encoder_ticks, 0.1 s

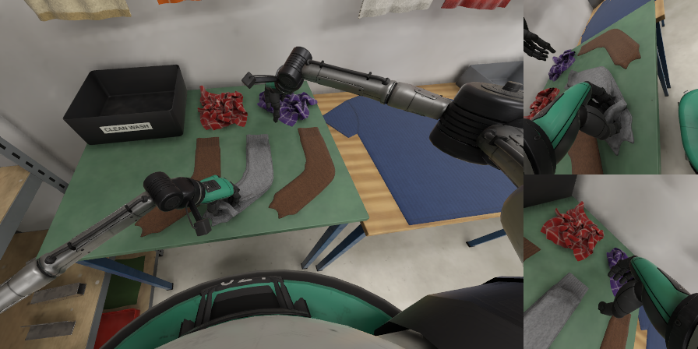R joints 72 34 -81 79 47 -58 49, 616 -129 987, 0 -1 -100, 100 8 0, 55, tips 15 12 124, 21 82 125, 4 82 125, -13 82 121, -27 84 110. L joints 20 43 -53 116 42 -53 -3, 353 50 877, 1 0 -100, -54 84 0, 33, tips 16 -23 124, 21 -71 125, 4 -71 125, -12 -66 122, -27 -71 109. Torso joints 378. Base. Head -9 54. Camera 80 -11 1425, 56 -9 -82, -15 -99 0
2862,2434,1124,2950,2581,1386,2609,55,15,12,124,21,82,125,4,82,125,-13,82,121,-27,84,110,2273,2543,1447,3368,2523,1442,2019,33,16,-23,124,21,-71,125,4,-71,125,-12,-66,122,-27,-71,109,378,0,0,2048,1950,2667

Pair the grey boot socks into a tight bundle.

2862,2433,1124,2949,2581,1386,2608,56,15,11,124,21,82,125,4,82,125,-13,82,121,-27,84,110,2274,2541,1444,3364,2522,1439,2018,26,15,-27,124,21,-67,125,4,-67,125,-12,-61,122,-27,-66,109,378,0,0,2048,1950,2667
